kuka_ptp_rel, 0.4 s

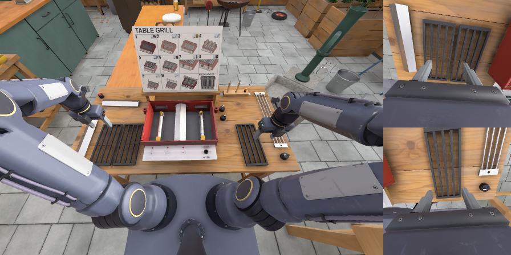R joints 32 2 15 121 -24 54 -5, 323 -334 964, 0 0 -100, 3 -100 0, 68. L joints 3 16 -28 99 -11 57 -22, 397 424 965, 1 0 -100, 3 -100 0, 71. Torso joints 505. Base. Camera 41 -1 1504, 53 -1 -85, -2 -100 0

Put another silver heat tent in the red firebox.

L: PTP_REL {A1 14.44, A2 5.19, A3 -0.78, A4 -13.06, A5 7.19, A6 4.46, A7 -17.16}
